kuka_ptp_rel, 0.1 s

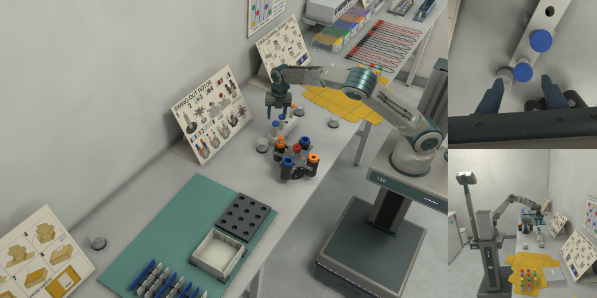R joints 49 48 -50 83 38 66 44, 173 -574 962, 0 -1 -100, -53 85 -1, 55. Torso joints 511. Base. Camera 1440 39 2083, -59 -42 -69, -57 82 -1

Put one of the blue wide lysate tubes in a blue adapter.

PTP_REL {A1 0.14, A2 0.53, A3 0.47, A4 0.67, A5 0.48, A6 -1.12, A7 -0.41}
